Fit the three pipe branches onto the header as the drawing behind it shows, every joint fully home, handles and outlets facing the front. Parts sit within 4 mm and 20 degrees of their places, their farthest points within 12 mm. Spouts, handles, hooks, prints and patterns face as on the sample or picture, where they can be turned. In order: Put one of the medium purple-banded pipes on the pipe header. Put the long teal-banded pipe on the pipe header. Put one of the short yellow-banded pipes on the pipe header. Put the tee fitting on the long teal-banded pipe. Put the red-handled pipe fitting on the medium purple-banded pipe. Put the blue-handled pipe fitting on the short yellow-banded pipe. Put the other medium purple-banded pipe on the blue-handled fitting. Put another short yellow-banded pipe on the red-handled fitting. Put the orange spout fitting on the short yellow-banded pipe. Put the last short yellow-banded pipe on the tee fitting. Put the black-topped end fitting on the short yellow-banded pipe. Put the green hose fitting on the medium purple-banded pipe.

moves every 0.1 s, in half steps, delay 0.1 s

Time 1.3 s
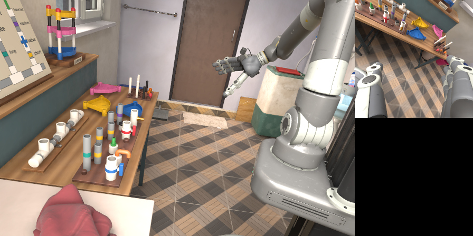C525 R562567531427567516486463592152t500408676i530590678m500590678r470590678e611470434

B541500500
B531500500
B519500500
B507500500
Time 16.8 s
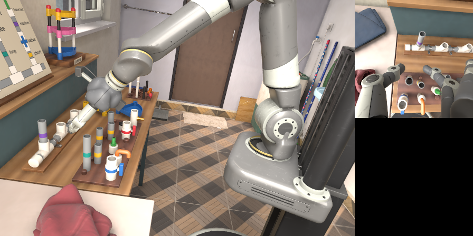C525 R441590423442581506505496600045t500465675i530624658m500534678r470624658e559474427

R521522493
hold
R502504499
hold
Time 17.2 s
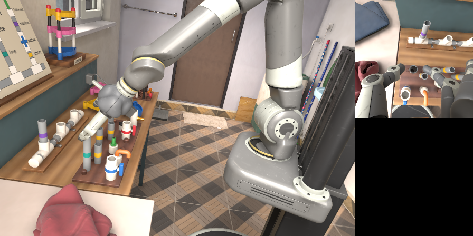C525 R447593421443582504503497600045t500465675i530624657m500534678r470624657e562473426

hold
R500510500t500503501m500495500
R501520502t500504501
R501524502t500505500m500494500
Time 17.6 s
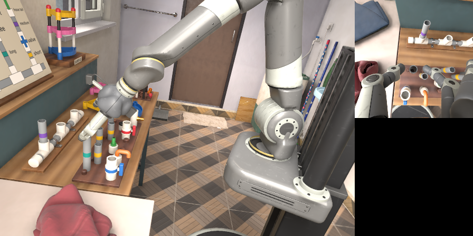C525 R447594421443582505503497600044t500466676i530625657m500533678r470625657e562473426

R500524500t500506500m500494500
R500518500t500506500m500494500
R498512501t500505500m500494500e490504498
R499508503t500505500m500494500e494502501
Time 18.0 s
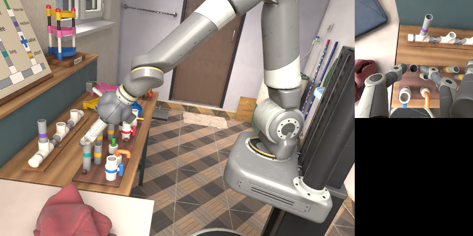C525 R447599421443582504503497600030t500472676i530625657m500525678r470625657e558474424

R501504502t500506500m500494500e497502499
Rt500505500m500494500e499500498
R500500500t500505498i500499501m500492497r500499501
Rt500515494i500494505m500476489r500494505
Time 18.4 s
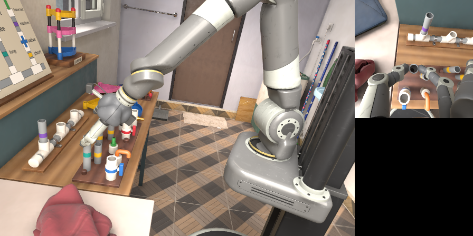C525 R447600421443582504503497600021t500476676i530625657m500521679r470625657e558474424

Rt500524488i500493506m500462479r500493506
Rt500527487i500492506m500459477r500492506
R500496500t500527487i500492506m500459477r500492506
R500484500t500526488i500492506r500492506
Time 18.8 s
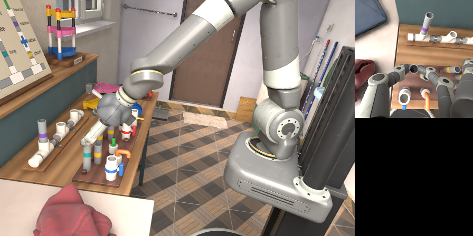C525 R447600421443582504503497600017t500478675i530618663m500519678r470618663e557474424

R499470503i500492505r500492505
R492452512i500492505r500492505
R485442529502502499500i500492505r500492505
R471452553i500492505r500492505
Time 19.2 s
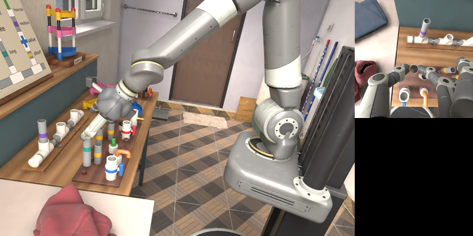C525 R447595421443582505503497600017t500479675i530609669m500519678r470609669e561473427

R456464573500504500500i500492505r500492505
R448478585498506501500
R449484587498506501500
R450486588501506502500
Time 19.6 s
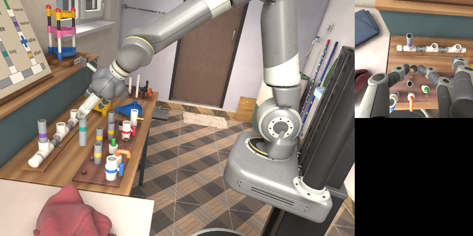C525 R438585437443582507506496600017t500479675i530599675m500519678r470599675e560474433

R451486586501504502500
R458488576500504500500
R463488565500504500500e476518535
R472492545e484514527
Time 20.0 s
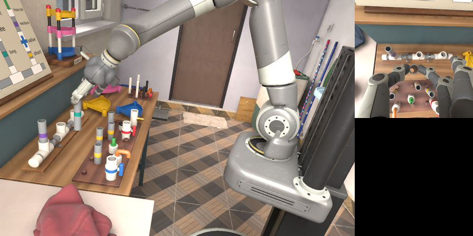C525 R428582454443582509510496599017t500479675i530598676m500519678r470598676e552477442

R484494532501502502500e490508516
R491496515
hold
hold
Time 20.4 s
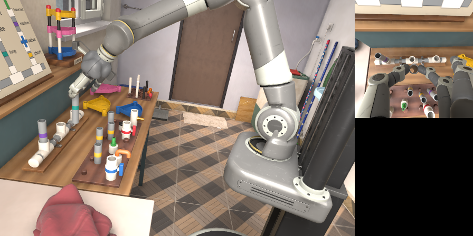C525 R423581463444582509511496599017t500479675i530598676m500519678r470598676e550480446

hold
R485502500
R466502502502500499500
R449506503
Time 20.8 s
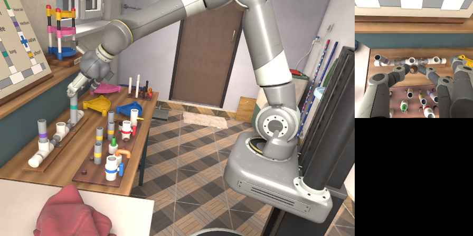C525 R421581463443582510512496599017t500479675i530598676m500519678r470598676e548480446

R440508503503500501500
R452514502
R471518500
R490512502
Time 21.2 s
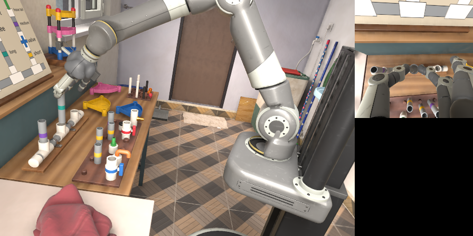C525 R409584464444582511511495599017t500479675i530598676m500519678r470598676e539486447

R499506503
R502506499
R502508499
R500510500
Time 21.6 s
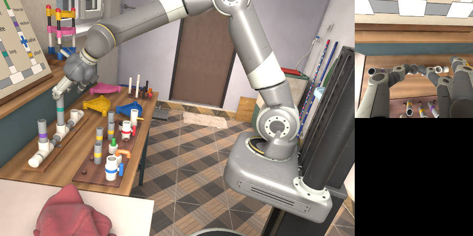C525 R409586464443582511512495599017t500479675i530598676m500519678r470598676e537487447

R500510500
R501512497
R501514497
hold
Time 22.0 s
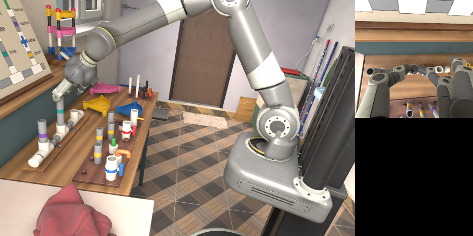C525 R409587464443582511512495599017t500479675i530598676m500519678r470598676e536488447

hold
hold
R501510502
R501514502
R500516500
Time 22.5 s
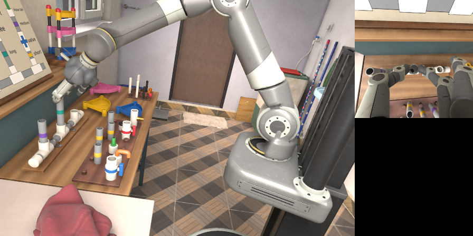C525 R409588464443581511511494599017t500479675i530598676m500519678r470598676e536488447

R500516500
R501516502
R501516502
R502516499
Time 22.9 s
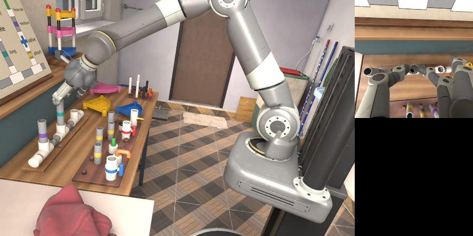C525 R409590464443581511511495599017t500479675i530598676m500519678r470598676e535489447

R502516499
R501516502
R501520502
R500524500
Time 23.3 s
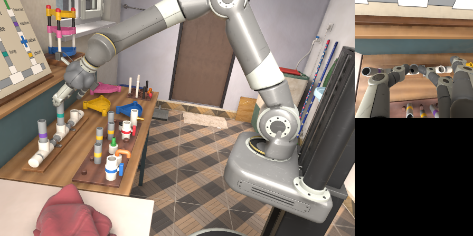C525 R409592464443581511511494599017t500479675i530598676m500519678r470598676e535489447

R502528499
R502532499
R502536499
hold
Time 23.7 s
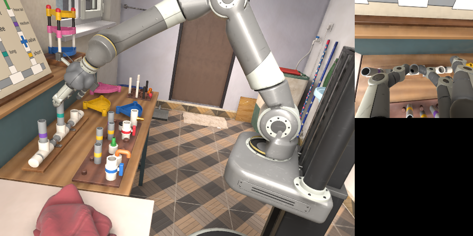C525 R409592464442581511511494599017t500479674i530598676m500519678r470598676e534489447

R503536501
hold
hold
R502518499t500513495m500477491
R502500499t500501500m500499500
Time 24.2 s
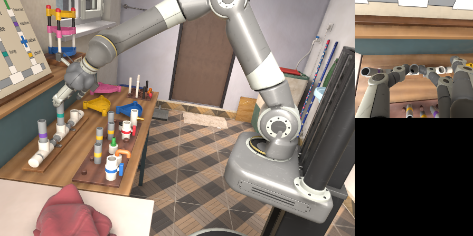C525 R409592464442581511511494599017t500479674i530598676m500520678r470598676e534489447

R500498500t500499500m500501500
Rt500498500m500502500
R500500500t500497500m500502500
R500496500t500491500i500508496m500508500r500508496
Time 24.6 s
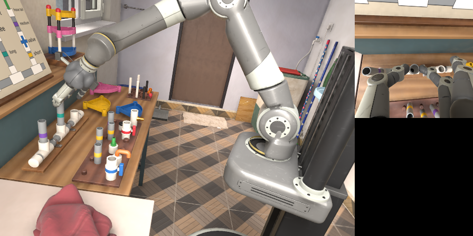C525 R409591464443582511512495599023t500477675i530598676m500523678r470598676e535489447

R507484501t500487501i500515491m500512500r500515491
R519472498t500490501i500514491m500509500r500514491
R542474481i500511492r500511492
R563484465500502500500i500511491r500511491e549464478
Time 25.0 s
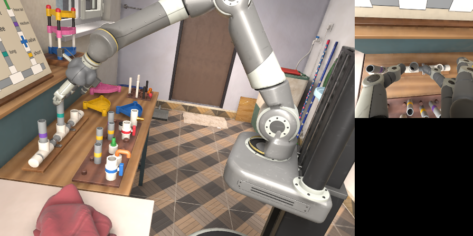C525 R411588464443582511512495599042t500467676i530610669m500532678r470610669e537487446

R574506451499504498500i500511491r500511491
R579528442499504498500
R579540436500506500500i500505496r500505496
R577540437500506500500
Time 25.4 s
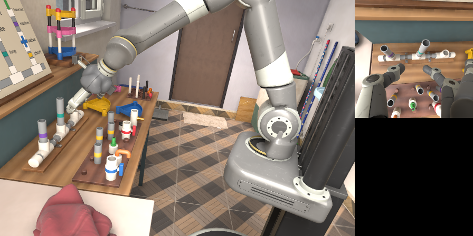C525 R429590452444582512514495599045t500465676i530623658m500534678r470623658e548479439

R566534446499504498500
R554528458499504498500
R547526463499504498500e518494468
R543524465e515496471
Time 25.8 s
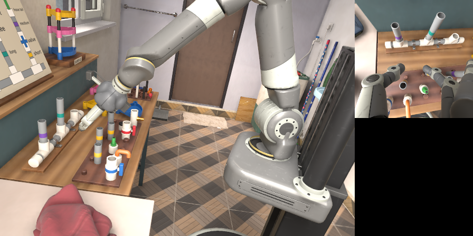C525 R441597442444582514518496598045t500465676i530625657m500534678r470625657e554476427

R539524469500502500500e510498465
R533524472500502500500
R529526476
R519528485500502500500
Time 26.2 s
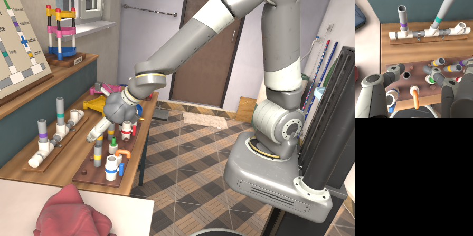C525 R450602434444582514519496598045t500465676i530625657m500534678r470625657e558475419

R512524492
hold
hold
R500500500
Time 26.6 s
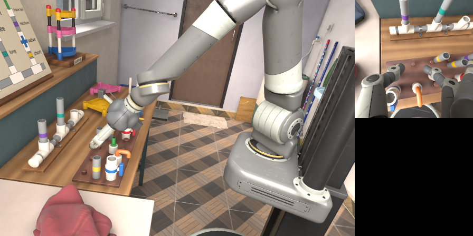C525 R453607432444582515520496598045t500465676i530625657m500534678r470625657e557476412

hold
hold
R502492490500496500500
R505486476500488500500
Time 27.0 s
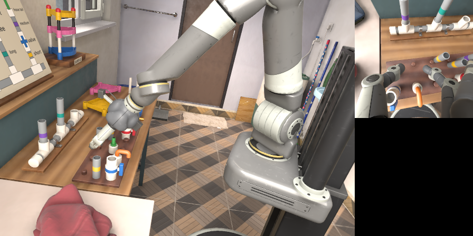C525 R453607432444582515520496598045t500465676i530625657m500534678r470625657e556476412

R509482465499482498500
R510480463499478498500
R509482465500476500500e522490534
R509488467500478500500e515494524
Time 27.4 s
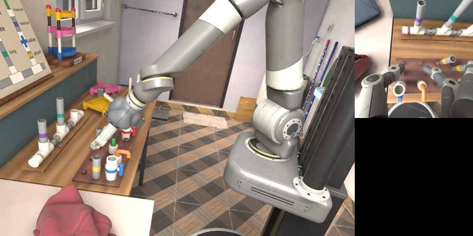C525 R455602424443582506505496600045t500465676i530625657m500534678r470625657e561474419

R508492470498480501500
R506494475498482501500
R507506473500480500500
R508522468499476498500
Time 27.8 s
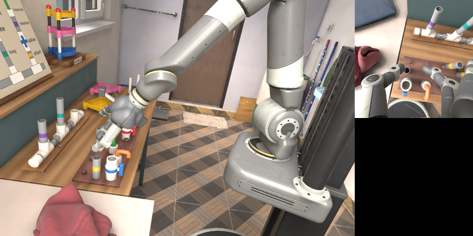C525 R456600418442582499492496600045t500465676i530625657m500534678r470625657e564472425

R505528476499480498500
R501528488498486501500
R502522495
R502510499500498500500
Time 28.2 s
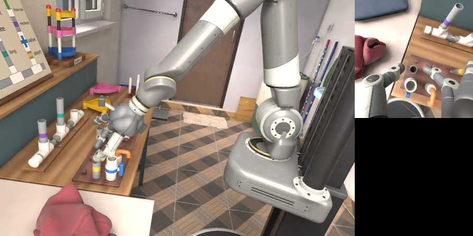C525 R457606413443582490477496597045t500465676i530625657m500534678r470625657e560474429

R501502502
hold
Rt500501500m500499500
R500506500t500505500m500495500
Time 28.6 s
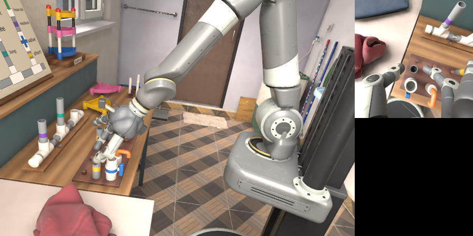C525 R457607413444582490477496597045t500465676i530625657m500534678r470625657e559474429

R499514503
R501520502t500505500m500495500
R501524502t500505500m500495500
R501520502t500505500m500495500
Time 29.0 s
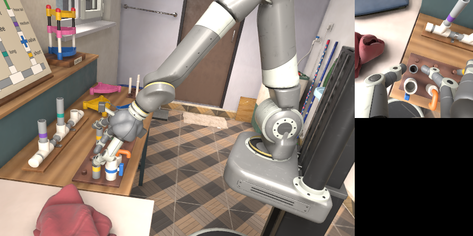C525 R457610414444582490477496597035t500470676i530625657m500528678r470625657e557475428

R500516500t500505500m500495500
R500510500t500505500m500495500
Rt500505500m500495500
R500502500t500505500m500495500
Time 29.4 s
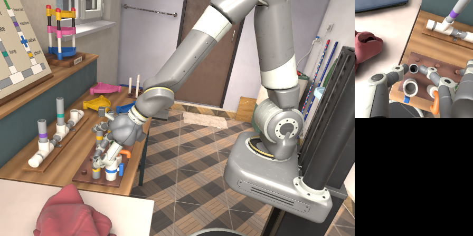C525 R457613414444582490477496597024t500476676i530625657m500522678r470625657e553476425

Rt500501500m500498499
Rt500510496i500497503m500482493r500497503
Rt500520491i500493506m500467484r500493506
Rt500527487i500493506m500459478r500493506
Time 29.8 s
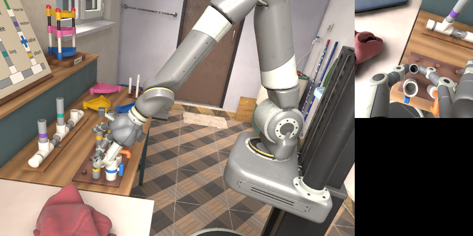C525 R457613414444582490477496597020t500477676i530624657m500520678r470624657e553476425

Ri500492506r500492506
R501490502i500492506m500460478r500492506
R501474502t500526488i500492506r500492506
R501466502i500492505r500492505
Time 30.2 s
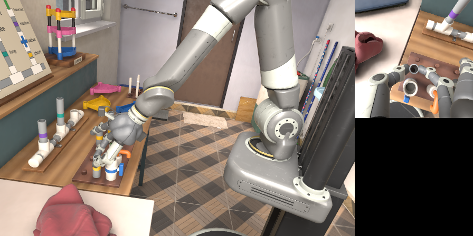C525 R457612414444582490477496597017t500479675i530613666m500519677r470613666e554476426

R499466503i500492505r500492505
R496468506i500493504r500493504
R496466506i500493504r500493504
R497466508498502501500
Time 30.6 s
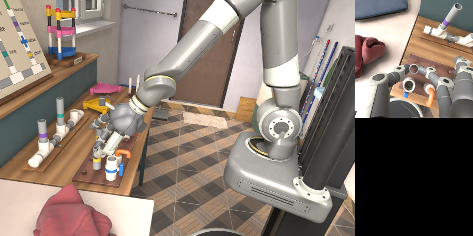C525 R457604415444582491477496597017t500479675i530604672m500519677r470604672e560474431

R491472519i500495502r500495502
R485476531
R484478538500502500500i500496502r500496502
R484478538i500496502r500496502e508500523
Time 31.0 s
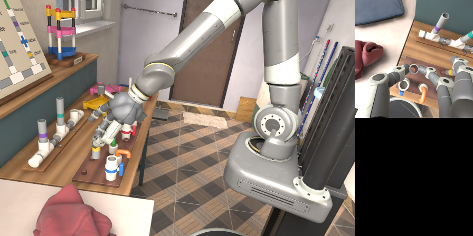C525 R455598420443582491478496598017t500479675i530598675m500519677r470598675e564473439

R477482552500502500500e502504528
R467486578500504500500e492510545
R461490594500506500500
R460492597498506501500
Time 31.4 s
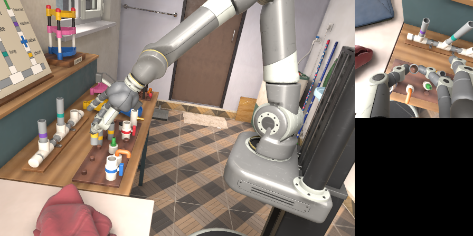C525 R450594431443582492480496598017t500479675i530595676m500519677r470595676e564474446

R460494595500506500500
R460492597500508500500
R461492594500508500500
R462492596501506502500
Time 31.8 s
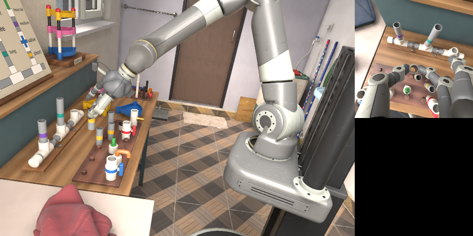C525 R440593456443582495486497599017t500479675i530595676m500519677r470595676e561479459

R460492595501506502500
R460492595500506500500
R461492592500506500500e483534549
R462492596501506502500e482536548
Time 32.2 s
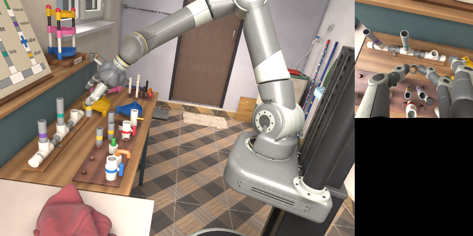C525 R431591477443582497490497599017t500479675i530595676m500519677r470595676e557485470

R463498589501506502500e480536542
R468506576e479536536
R477514552e482528523
R489520525503502501500e486518513
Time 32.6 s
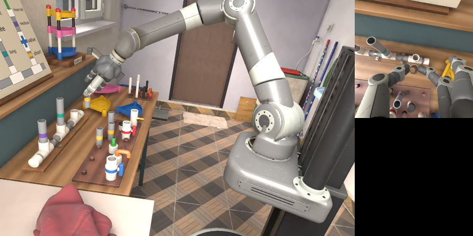C525 R423591496443582499493497600017t500479675i530595676m500519677r470595676e552494481

R496516506
R500508500500502500500
hold
hold
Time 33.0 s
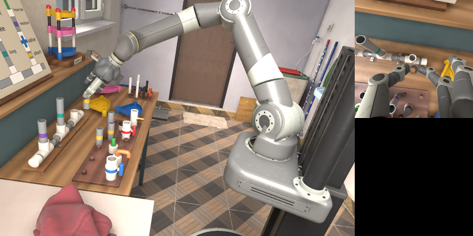C525 R422594498443582500494496600017t500479675i530595676m500519677r470595676e550497483

R497498499
R486500498
R470502496
R453506493502500499500
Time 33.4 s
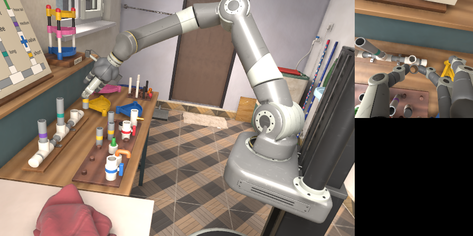C525 R420594497443582500494496600017t500479675i530595676m500519677r470595676e549497482

R446508492
R457512493
R478516499
R491512500
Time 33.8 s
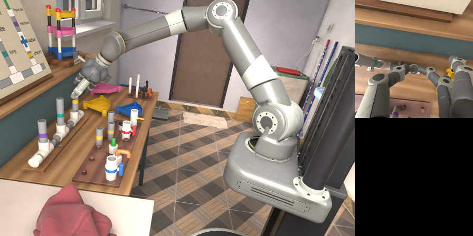C525 R411596496443582500494496600017t500479675i530595676m500519677r470595676e540502481

R497508499
R500506500
R503508501
R502510499
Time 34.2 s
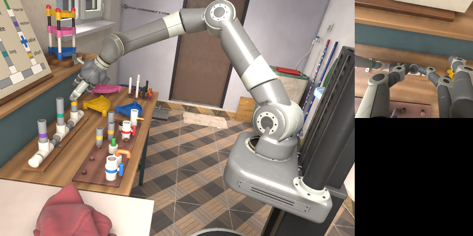C525 R409599496443582500494495600017t500479675i530595676m500519677r470595676e539504481

R500510500
R500514500
R500518500
hold
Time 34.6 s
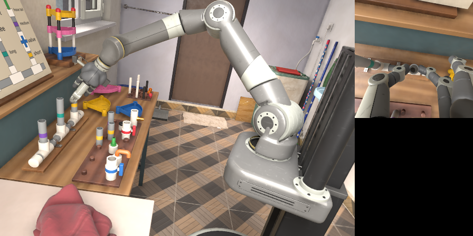C525 R410601496443582501494495600017t500479675i530595676m500519677r470595676e538504482

R501506497500500500500
hold
hold
R500508500
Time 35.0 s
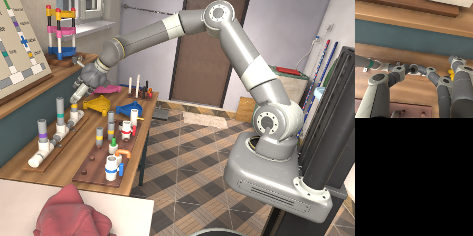C525 R410601496442582501494495600017t500479675i530595676m500519677r470595676e538504482

R500512500
R502516499
R502516499
R500514500
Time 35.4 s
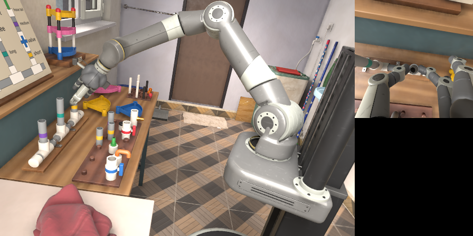C525 R410603496442582501494495600017t500479675i530595676m500519677r470595676e538505482

R500514500
R502516499
R502516499
R502516499
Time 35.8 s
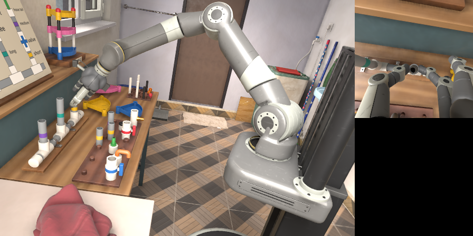C525 R410605496442582501494495600017t500479675i530595676m500519677r470595676e537506482

R502520499
R502524499
R502528499
R502532499
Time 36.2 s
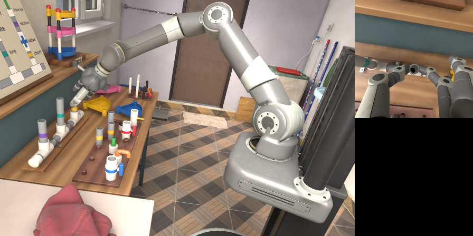C525 R409605496442581501494495600017t500479674i530595676m500519677r470595676e537506482

R502534499
R502536499
hold
hold
R502516499t500513495m500478491
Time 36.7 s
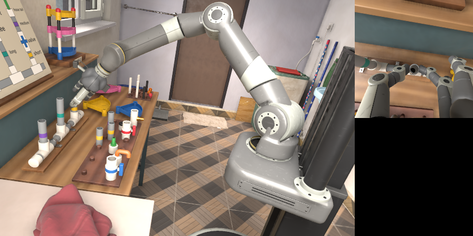C525 R409606496441581501494494600017t500480674i530595676m500520677r470595676e537506482

R502500499t500499500m500499500
R500498500t500498500m500501500
Rt500498500m500502500
R500500500t500497500m500502500
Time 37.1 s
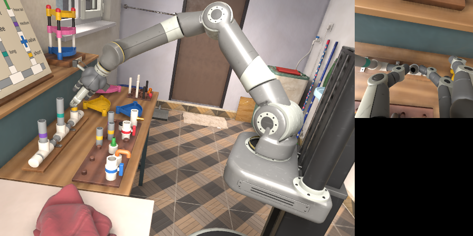C525 R410605496443582501494495600021t500478675i530595676m500522678r470595676e537505482

R502496499t500492500i500509496m500508500r500509496
R507484501t500484501i500517491m500515500r500517491
R516474502i500521487m500513500r500521487
R537468505500502500500i500518487r500518487
